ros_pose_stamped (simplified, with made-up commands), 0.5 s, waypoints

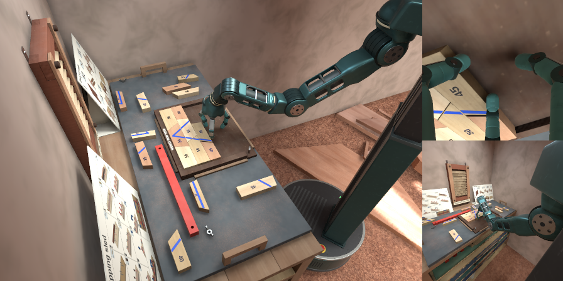R 546 330 63, 0 0 -100, -100 7 0, 64, tips 0 -40 153, 35 20 153, -36 21 152. Base. Camera 87 1047 872, 38 -58 -72, -83 -55 1
pose: {position: {x: 0.5457, y: 0.3302, z: 0.0634}, orientation: {x: 0.683, y: -0.730, z: -0.002, w: 0.000}}
gripper: {position: 0.0641}
thumb: {thumb_x: 0.0000, thumb_y: -0.0398, thumb_z: 0.1528}
index: {index_x: 0.0347, index_y: 0.0200, index_z: 0.1529}
middle: {middle_x: -0.0357, middle_y: 0.0206, middle_z: 0.1523}
base: {forward: 0.0000, left: 0.0000, turn_left: 0.000}

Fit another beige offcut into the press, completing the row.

pose: {position: {x: 0.5275, y: 0.3567, z: 0.1050}, orientation: {x: 0.606, y: -0.790, z: -0.085, w: -0.035}}
gripper: {position: 0.0774}
thumb: {thumb_x: 0.0000, thumb_y: -0.0468, thumb_z: 0.1528}
index: {index_x: 0.0407, index_y: 0.0230, index_z: 0.1530}
middle: {middle_x: -0.0412, middle_y: 0.0239, middle_z: 0.1523}
